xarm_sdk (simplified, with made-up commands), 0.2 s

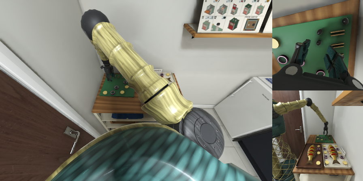R 881 -338 78, 1 0 -100, 36 -93 0, 56. Base. Head -40 51. Camera 109 -50 790, 49 -41 -77, -65 -76 0
arm.set_servo_cartesian([880.9, -338.2, 78.2, -179.9, -0.5, 21.1])
arm.set_gripper_position(424)
base.move(0.0, 0.0, 0.0)
head.move(-40.3, 50.5)

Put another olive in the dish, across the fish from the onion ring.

arm.set_servo_cartesian([880.5, -339.2, 70.8, -179.9, -0.5, 21.1])
arm.set_gripper_position(188)
base.move(-0.1, 0.0, 0.0)
